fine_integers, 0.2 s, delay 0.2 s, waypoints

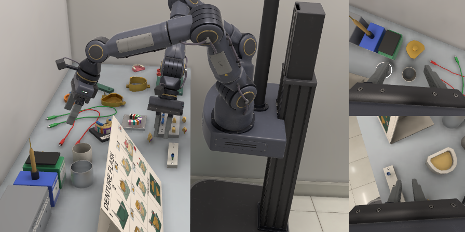R 294 328 841, 7 46 -88, 99 -14 0, 24. L 557 449 958, 41 18 -89, 41 -91 0, 81. Camera 78 1573 1640, 12 -86 -50, -99 -16 3
29356,32817,84106,-21013,-18184,-5255,2362,55695,44899,95825,-29022,-6192,-6924,8100

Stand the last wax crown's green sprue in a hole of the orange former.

24756,36443,81874,-20936,-18242,-5231,2362,55731,44835,95826,-28979,-6092,-7078,8100
